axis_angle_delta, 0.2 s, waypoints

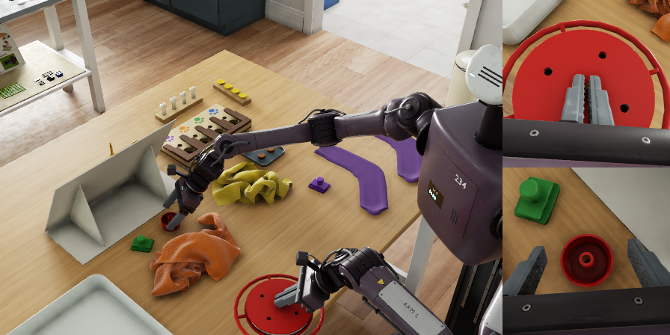R 688 -499 845, 62 -7 -78, -12 -99 -1, 85. L 521 -18 960, 62 -34 -70, -48 -87 0, 4. Base. Camera 870 805 2112, -24 -73 -64, -95 32 0

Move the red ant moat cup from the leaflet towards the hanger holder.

right position: 0.0 0.0 -1.9; rotation: -0.65 -0.59 -0.48 0.1
left position: 0.0 0.0 0.1; rotation: -0.32 -0.95 -0.06 0.2; gripper: 0.0
base: 0.0 0.0 0.0
